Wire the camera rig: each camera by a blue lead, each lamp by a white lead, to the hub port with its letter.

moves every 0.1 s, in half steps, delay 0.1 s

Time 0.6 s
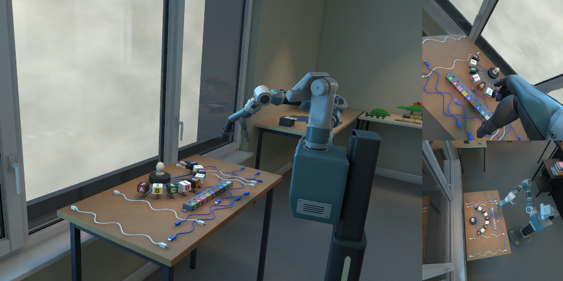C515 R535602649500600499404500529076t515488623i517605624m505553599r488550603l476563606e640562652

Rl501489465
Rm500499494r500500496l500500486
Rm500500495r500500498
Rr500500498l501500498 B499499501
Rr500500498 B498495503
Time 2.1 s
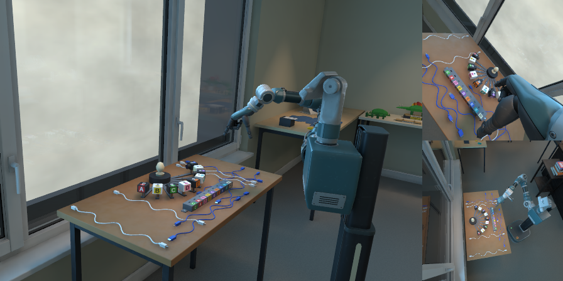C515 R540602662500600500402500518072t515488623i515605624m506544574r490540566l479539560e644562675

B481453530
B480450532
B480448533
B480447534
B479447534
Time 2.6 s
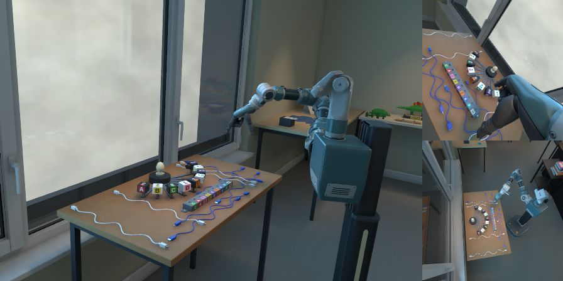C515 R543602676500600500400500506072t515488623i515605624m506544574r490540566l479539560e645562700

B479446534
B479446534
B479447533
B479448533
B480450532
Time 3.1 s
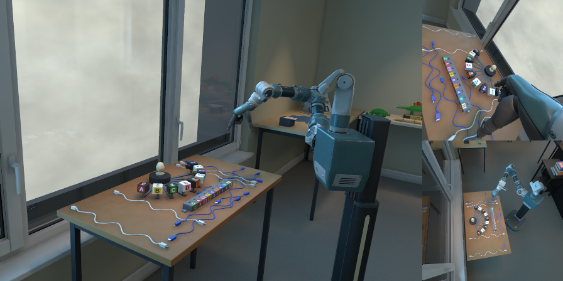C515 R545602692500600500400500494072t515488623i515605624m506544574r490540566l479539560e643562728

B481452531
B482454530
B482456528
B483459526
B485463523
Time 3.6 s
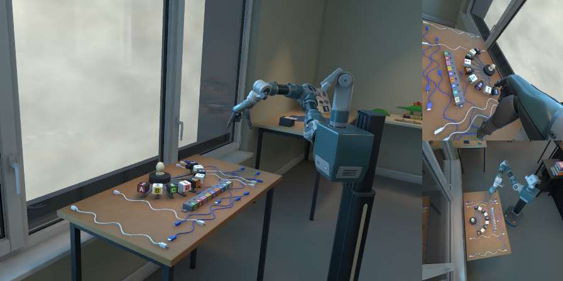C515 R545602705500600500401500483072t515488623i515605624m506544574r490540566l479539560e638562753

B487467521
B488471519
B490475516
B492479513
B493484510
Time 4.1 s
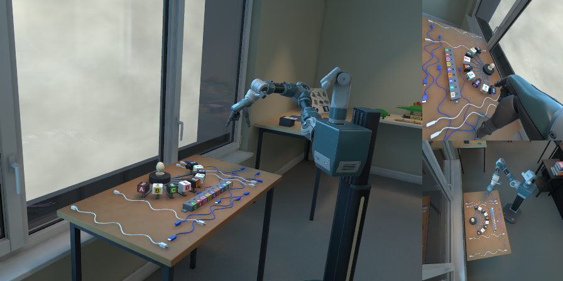C515 R544602714500600500403500476072t515488623i515605624m506544574r490540566l479539560e633562769

B495489508
B497494504
hold
hold
hold
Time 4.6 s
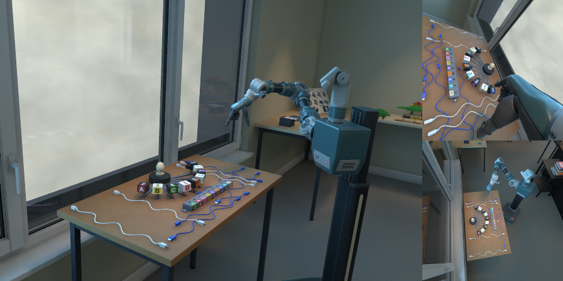C515 R543602716500600500403500474072t515488623i515605624m506544574r490540566l479539560e631562774

hold
hold
R493508505493504498500t500504501i500496501
R486518507484510497500t500510501i500491501
R480534510477520496500t500511501i500488501
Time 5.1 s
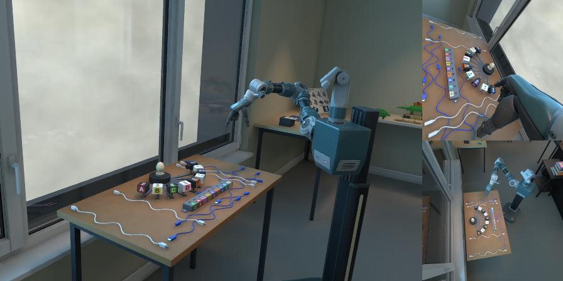C515 R542603717501600496403500476068t515490624i516603625m506544574r490540566l479539560e631563774

R484548508473528497500t500513500i500487500
R499560496473536497500t500512500i500487500
R513562489475542501500t500513500i500487500
R516560486477546502500t500514500i500487500
R509556490480546503500t500512500i500488500
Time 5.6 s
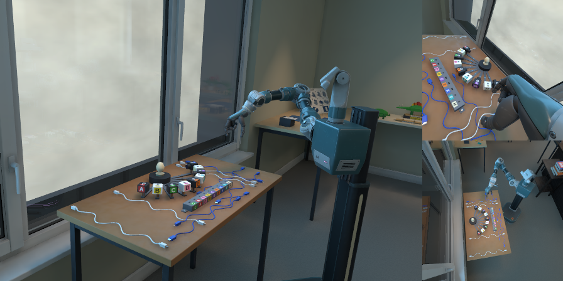C515 R541617716498596473400500506038t515510624i516582625m506544574r490540566l479539560e634564775

R494554500484548504500t500510500i500489500
R474552512487548505500t500508500i500496500
R453548522488550507500t500502500i500496500
R437546532489552506500t500503500i499498500
R425542539491552505500t500504499i500494499
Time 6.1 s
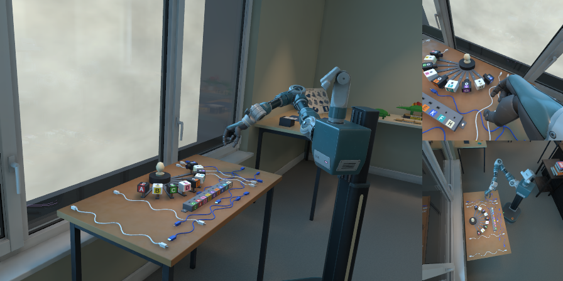C515 R534631719481591464412500548020t515522624i516570625m506543574r490540566l479539560e629567776

R418536543492550507500t502521494i503479494m500500498r500500497l500500498
R415520547494552507500t500504499i500496499m500500501r500500499l500500499
R415504547496552506500t500496501i499506501m500500501r500500501l500500501
R419498545498552505500r500500501l500500501
R422500542498552505500r500500501
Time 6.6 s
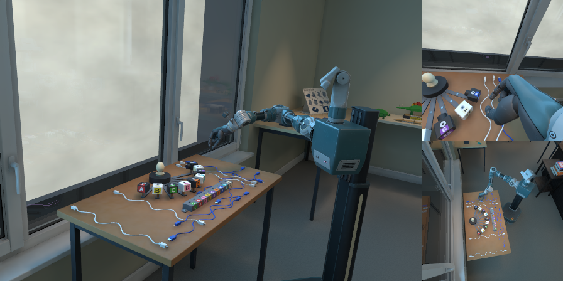C515 R511637731461588472443501582011t516528623i516565624m506543574r490540566l478539559e610596778

R428500536498552505500i499502501
R437502530500552504500
R445506525501552504500
R450510521501552504500
R459516515501552504500
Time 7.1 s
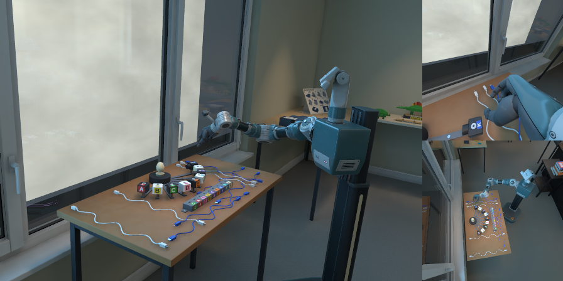C515 R492638740449586492486501599016t515525624i515569626m506543574r490540566l478539560e589623763

R466522513501552504500e440518437
R471530509501552504500e446514437
R477534507503550503500e450512435
R484540502503546501500
R489540500501540502500
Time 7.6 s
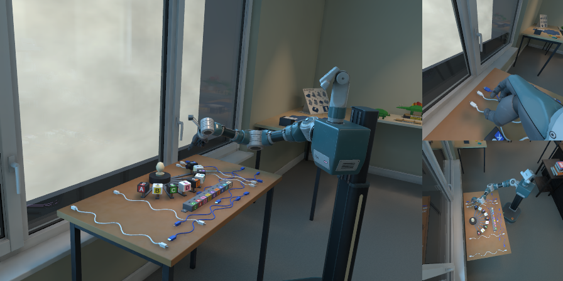C515 R483646744449584517532500595016t515525624i515569626m506543574r490540566l478539560e574629745

R492540501501526502500
R494536502501514502500
R499522503
R502506499500502500500
hold
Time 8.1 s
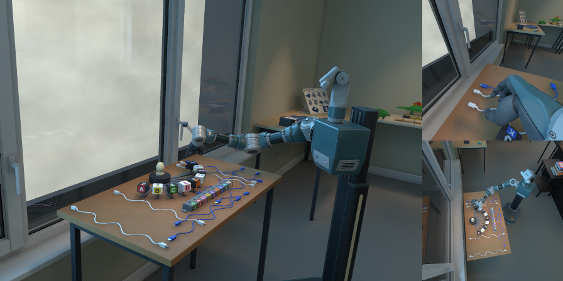C515 R481655745452584526548500588016t515525624i515569626m506543574r490540566l478539560e569632736

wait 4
R503496497
hold
hold
R504498499
hold
R494508507
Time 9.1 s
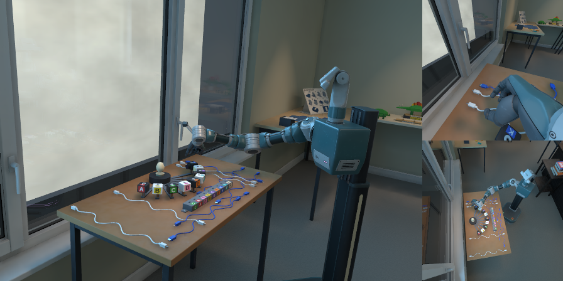C515 R481654745452584526548500588016t515525624i515569626m506543574r490540566l478539560e569632736

R477524517502502499500
R461538527504502499500
R455546529506502498500
R461548527506502498500
R469546520504502499500
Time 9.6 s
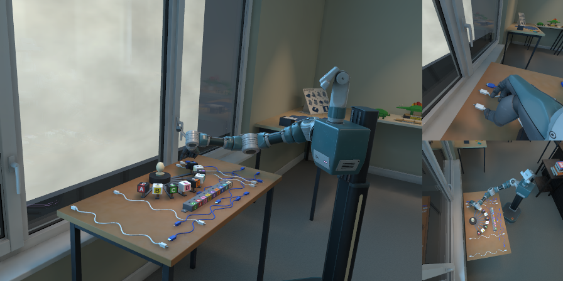C515 R473663751454584529549497587016t515525624i515569626m506543574r490540566l478539560e565630730

R481538513504500499500
R492530507
R499522503
R503518501
R504514499
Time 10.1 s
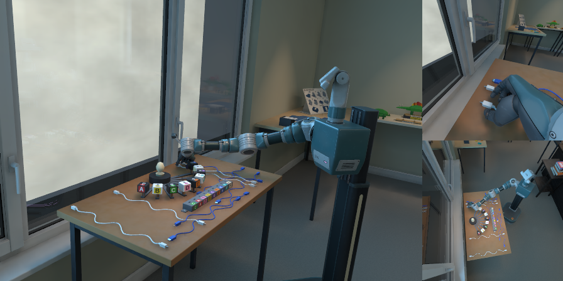C515 R468672754455584530550495587016t515525624i515569626m506543574r490540566l478539560e561628721

R504512499
R503508497
Rt499499501
hold
Rt498498501
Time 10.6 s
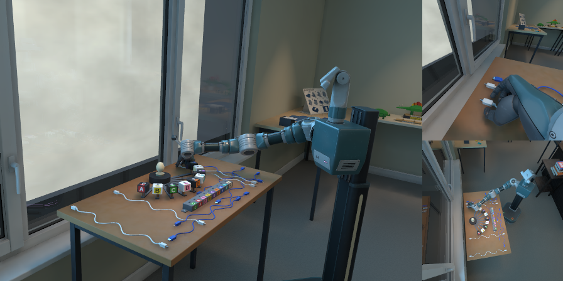C515 R468674754454584530550495587015t517527624i515569626m506543574r490540566l478539560e560629720

R504504500502502499500t497497501
hold
Rt497497500
Rt498505500i500494500
R504504500499500498500
Rt499505500i501494500
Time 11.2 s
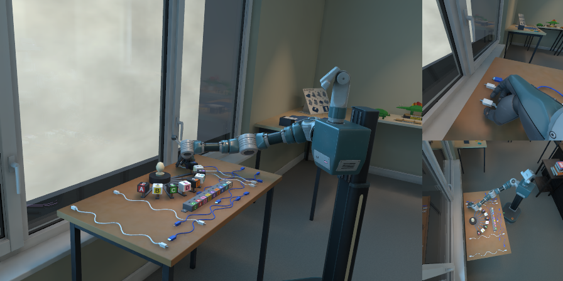C515 R468674754454583531550495586014t516527624i515568626m506543574r490540566l478539560e560629720

Rt499505500i501494500
Rt498505500i500494500
Rt498505500i500494500
Rt498506500i501493500
Rt498503499i501497499
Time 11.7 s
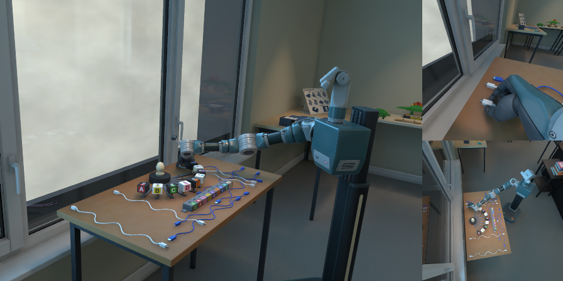C515 R468674754455584531550496587004t517532625i516558626m506543574r490540566l478539560e560629720

Rt498510496i501491496m500500499r500500499l501500499
Rt499518493i503484493m500500497r500500497l501500497
Rt500524491i504479491
Rm500500497r500500497l501500497
Rt500522492m500500497r500500497l501500498
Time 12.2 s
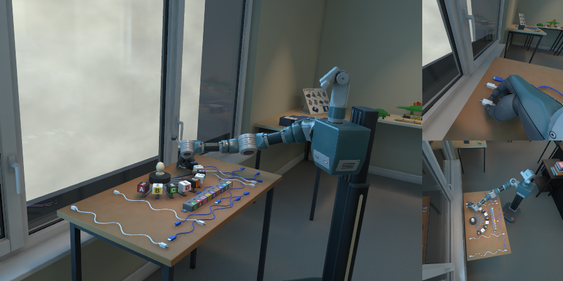C515 R468674754455584531550495586000t518534624i516556625m506543572r490540564l479539557e560629720

Ri504479491m500500497l500500498
R506502500m500500497r500500497l500500498
R504504500
Rm500500497r500501497l500501498
hold
hold
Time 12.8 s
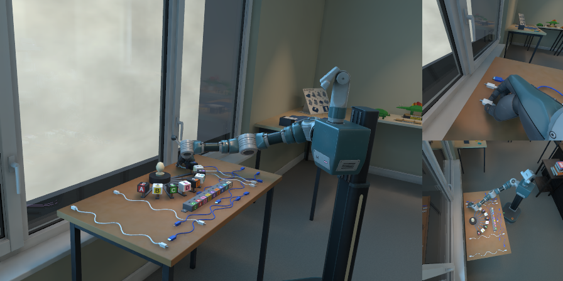C515 R468674754455584531550495586000t518535624i516556625m506544567r490540559l479540554e560628719

Rt499521492m500500497r500501498l500501498
hold
hold
R506480500m500501499r499501499
R506456500500498500500
R508436499500486500500t500518493i503482492m500501499r500502499l500501500
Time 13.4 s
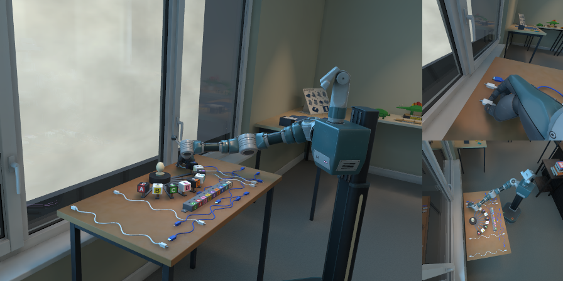C515 R468674754455584531550495586000t517535624i516556626m506544563r490542556l478541551e560628720

R516430496499472498500t499512496i502488495e535504577
R525430493499460498500t499510497i502489496
R534434487499452496500t500513496i502487495
R538440482498450494500t501515495i503484494
R539444479498448494500t501518494i503483493
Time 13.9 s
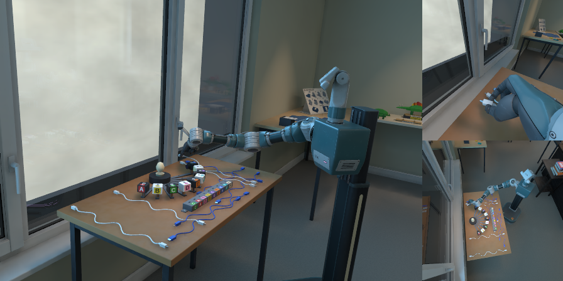C515 R472657752450585518525495597002t516534624i516557625m506545563r490543556l478542551e570630740

R540452476498448494500t502520493i504481492
R543456478498450494500t502522492i504479491e556472569
R542460476500450494500e554466563
R541462474501450491500t504521492i499478490e551462556
R541468472501450491500t504518494i503482493
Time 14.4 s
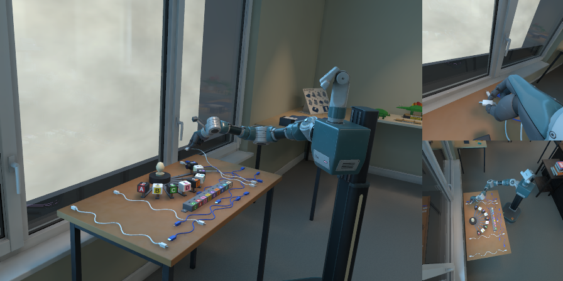C515 R483645746452588494479495598001t515535624i516557625m506545563r490543556l478542551e585624759

R540470470501450491500t504520492i504480491
R540474470503450490500t503521492i504479491
R538476471505450490500t502521492
R536480470507450491500
R535484468507452491500
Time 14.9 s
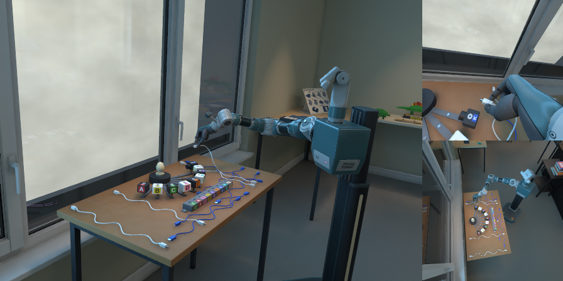C515 R494638738467592478438496578001t518535624i516557625m506545562r490543556l478542551e596614770

R534488466509452490500t501514495i503485494
R534490464511452489500t500512496i502487495
R533494462514452491500t500509497i501490497
R534496460514452493500
R533496458516452492500
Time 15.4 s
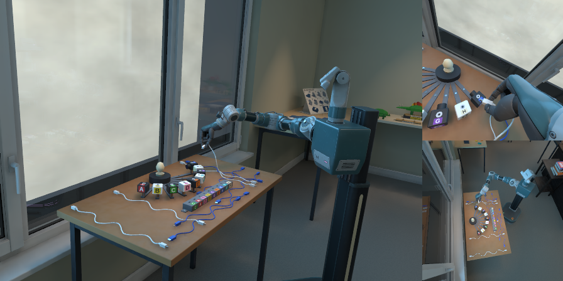C515 R503636729485596477410497543001t518535624i516557626m506545562r490543556l478542551e602607774

R534496453519454493500
R535498451519456495500
R536500448522456496500
R537498445525456497500
R538498443525456499500
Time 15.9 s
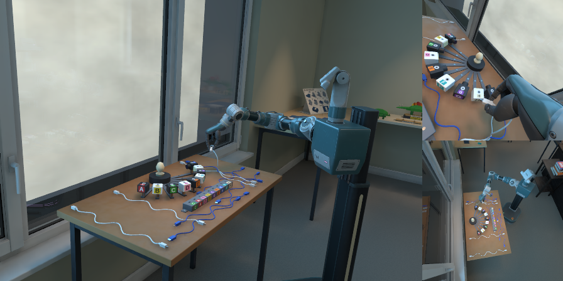C515 R513636717497600491400498502002t518535624i516557626m506545562r490543556l478542551e601607774

R540498440529458502500
R540500440530460506500
R538504437531462508500
R536508437531464510500i502489496
R532512437532466512500t500511497i502488496
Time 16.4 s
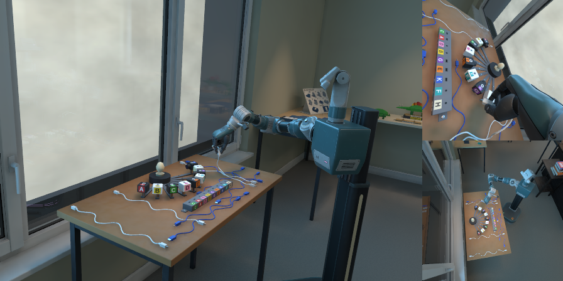C515 R523636703493598516406499465002t518535624i516557626m506545562r490543556l478542551e594613769

R531516439533468515500t500509497i502489496
R525522442535470519500t500510497
R520528445536472521500
R513534450535476525500
R509540456534478528500
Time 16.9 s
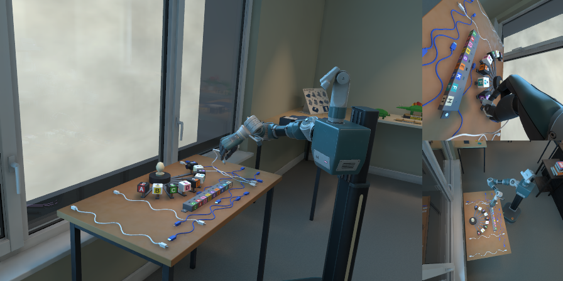C515 R528641689470587540421501439002t518534625i516557626m506545562r490543556l478542551e585621760

R505548462535480530500
R501554468535484532500
R500556478530488529500
R501554487524490525500e508526493
R502544495514494516500
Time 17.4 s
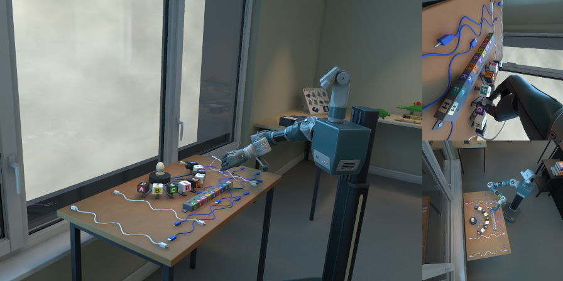C515 R528653681443560555431501427002t518534625i516557626m506545562r490543556l478542551e582632752

R503532497507496508500
R502516499
hold
hold
hold
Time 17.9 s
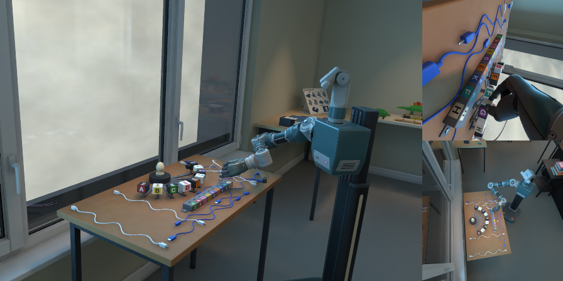C515 R528660680437552557434501425002t518534625i516557626m506545562r490543556l478542551e584635752

R503504497
R505508496
R507510495501502497500
R505508496
R503506497
R501506497
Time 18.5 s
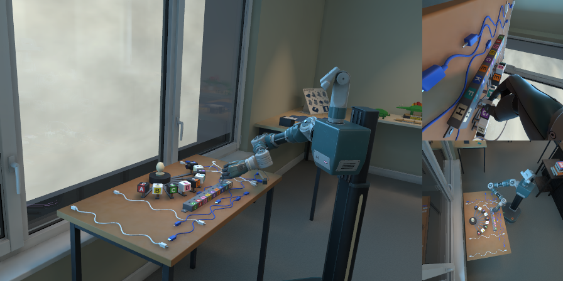C515 R528662680438552558433503426002t518534625i516557626m506545562r490543556l478542551e583636751

R499504498
R498504501
R500504500
R502504499
R504506499
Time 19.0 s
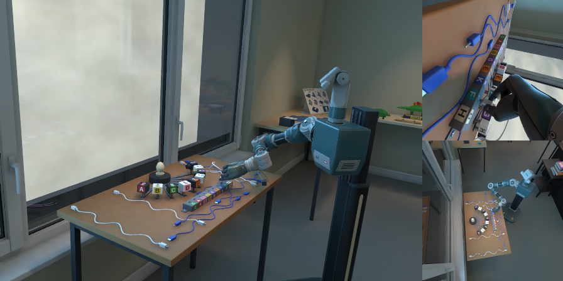C515 R528663680438552558433502426002t518534625i516557626m506545562r490543556l478542551e584637751

Rt501511497
R504504500t502513496i502487495
Rt503515495i503485494
Rt502517494i503483493
Rt502520493i503481492
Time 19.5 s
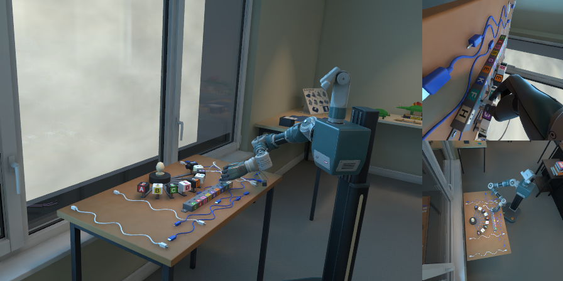C515 R528664680437552558433502426001t517534624i516556625m506545562r490543556l478542551e584637751

Rt502521492i503479491
Ri504479491
R502504499t503527488i505473487
R503508501t503529487i503470484
R503506503498500494500
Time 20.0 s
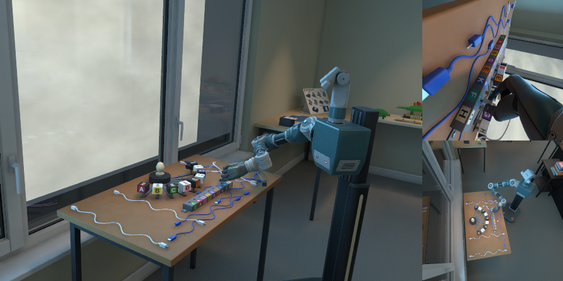C515 R528664680437552558433502426001t518535624i517556626m506545562r490543556l478542551e584637751

R501504504488500485500t504529487
R500504504481500477500
R500504504477500472500
R500504504474500471500
R500502504474500471500
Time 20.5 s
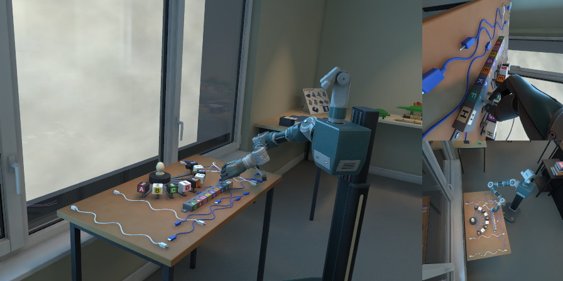C515 R528664680445566551434502425000t517536624i516556625m506545562r490543556l478542551e585634755

R501504504478500476500
R505508502488500485500
R507512502
R504512500
R505514502
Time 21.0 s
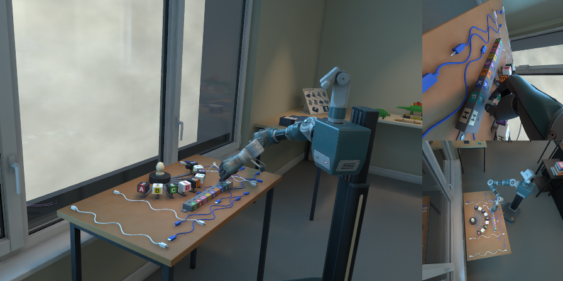C515 R528665680457581540434502425000t518536624i516556625m506545562r490543556l478542551e587629759

R504514505
R502514506
R505514507
R508510505
R510512503
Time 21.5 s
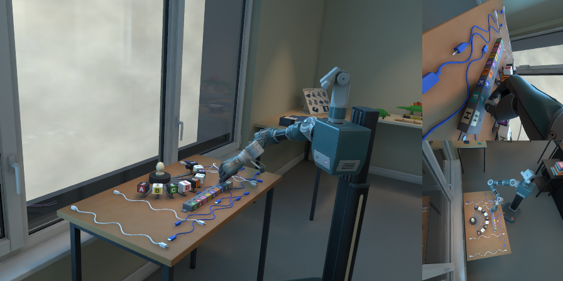C515 R528666681456581540434501425000t518536624i516557626m506545562r490543556l478542551e587629759

R511512500
R508512499
R506512498
R502512499
R501512502
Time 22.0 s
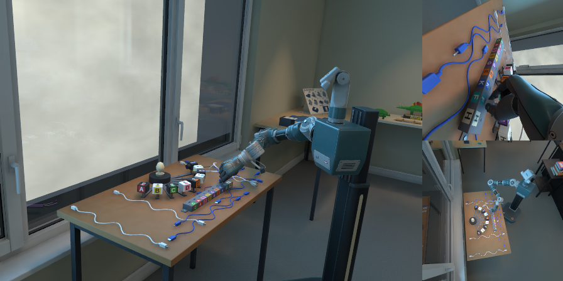C515 R528666680456580540434501425000t517537624i516557626m506545562r490543556l478542551e587630759

R502512506
hold
R506512504t505527488i506469484
hold
hold
R504506500t503517494i504480492
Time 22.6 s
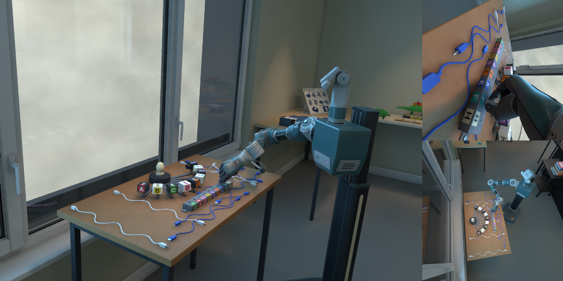C515 R528667681456580540434501425000t517537624i516557626m506545562r490543556l478542551e588629759

R504502499t500503499i500497499
R504502499t499499500i499501500
Rt499499500
R502498499t500498500i499501500
R504492499t501498500i499501499
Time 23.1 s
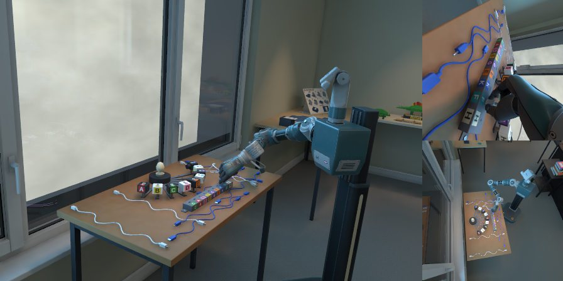C515 R528667681457581540434502425003t517535624i517560626m506545562r490543556l478542551e587630759

R508472493t500493500i498507499m500499503r500498502l500499502e492484501
R513448489499502498500t499493500i498508499m500499504r500499504e483480496
R512420487497510497500t498495500i499506499m500499508r500498507l501498505
R509406490491522493500i500501500m500500505l500499503
R498406505488534490500m500500504l501498505
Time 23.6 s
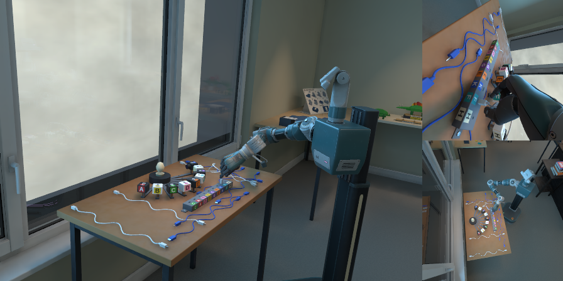C515 R530657679459582541432503427013t516528624i515568625m506544567r490542560l478541554e584627757

R485420523485542489500m500500502r500500502
R472438538483546489500m500500502r500500502l501499503
R463456550481546490500i500499500m500500502
R454470560479546491500m500500502r500500502l500500501
R448480566480546492500m500500502
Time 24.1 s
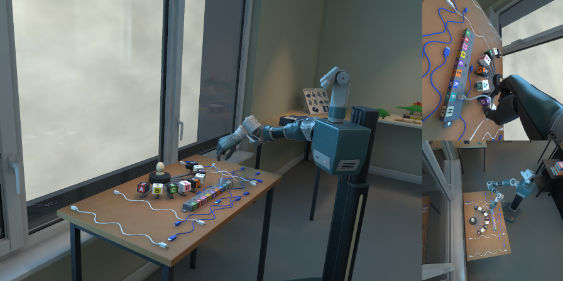C515 R525638686483590539410502456013t515527624i515567625m506544572r490541564l479539559e577623752

R445488570481548494500m500500502r500499501
R443492570480546499500
R442496573481546501500e513492517
R443498575479546501500e509490514
R444502574480546503500
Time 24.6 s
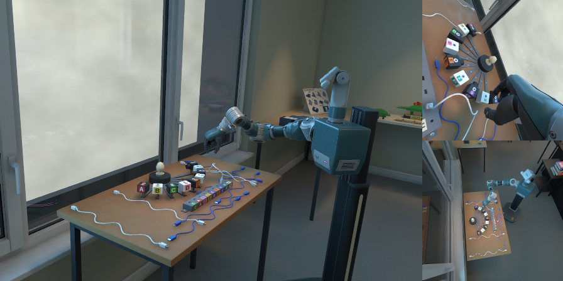C515 R511636704501597524400502497013t515527624i515567625m507543574r490540566l479539559e579620755

R446502572481546505500
R453502569481546507500
R458500565480546510500
R466500562483546511500
R470500558483546513500
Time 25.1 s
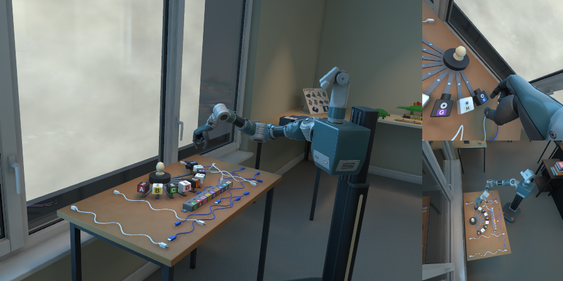C515 R496636722503600503407502538013t515527624i515567625m507543574r490540566l479539559e580620756

R477500553484546514500
R482498549484548514500
R489498545487548516500
R494500541487546516500
R499500537489546517500
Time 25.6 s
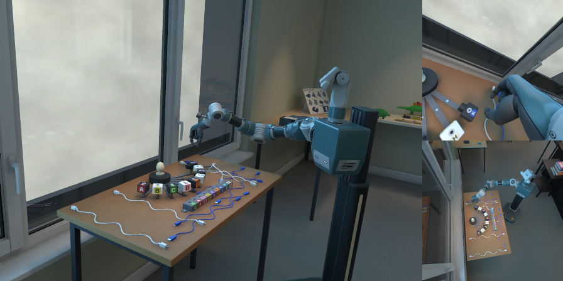C515 R489636736489599489432501573013t515527624i515567625m507543574r490540566l479539559e581622757

R503500535490546519500e511506507
R507502531492546520500e511506507
R509504531495546521500e510508505
R508510527495546521500
R507512525495548521500
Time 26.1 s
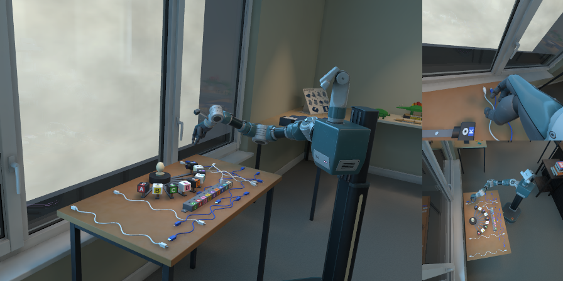C515 R488637746468594489468500595013t515527624i515567625m507543574r490540566l479539559e583623758

R507516525498548522500
R505522524501546521500
R500528523503546520500
R496534523504546522500
R493544522506546521500
